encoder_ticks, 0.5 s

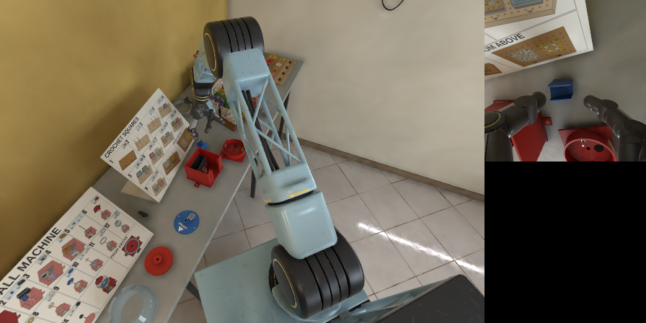R joints 1 58 2 77 11 53 51, 834 51 86, -11 18 -98, 51 -83 -21, 52, tips 0 -39 176, 30 125 157, 0 37 178, -30 125 157. Torso joints 626. Base. Camera 10 175 919, 56 -23 -80, -38 -93 0
2059,2702,2069,2921,2172,2648,2630,52,0,-39,176,30,125,157,0,37,178,-30,125,157,626,0,0,2048

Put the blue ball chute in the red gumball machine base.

2052,2721,2078,2917,2159,2642,2597,52,0,-39,176,30,125,157,0,36,178,-30,124,157,626,0,0,2048
